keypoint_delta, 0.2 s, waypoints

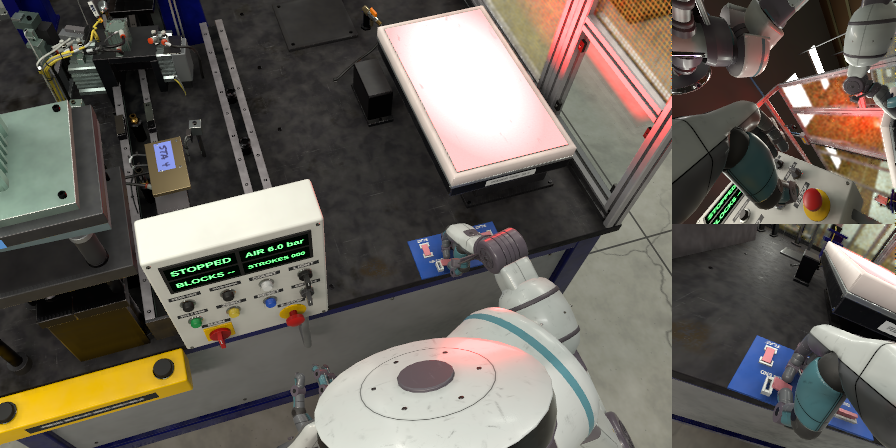R 274 1401 790, -16 99 -6, -18 3 98, 2, tips 24 40 133, 27 71 135, 9 54 87. L -66 1233 427, -9 -14 99, -65 76 5, 50, tips 21 -23 153, 30 -93 154, 6 -93 154. Base. Camera 1413, -1 84 54, 100 1 0

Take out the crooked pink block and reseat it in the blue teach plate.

R499482500499500505501500497t500503500i500498499m500500497 L500500500497503500503497500t500500500i500500500m500500500
